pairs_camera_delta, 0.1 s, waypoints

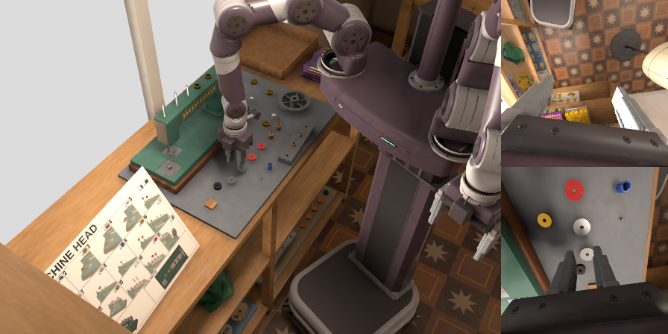R -45 -23 1578, 0 68 73, 84 40 -37, 28. L 394 127 969, 1 68 73, 61 58 -54, 94. Base. Camera 1230, -1 -68 -73

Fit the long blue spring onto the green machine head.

R: position x=+84 y=-10 z=+19 rotation rx=+0.5 ry=-0.2 rz=+0.2 | L: position x=+0 y=-1 z=+0 rotation rx=-0.1 ry=-0.1 rz=+0.1 | base forward=+0 left=+0 turn_left=+0.0
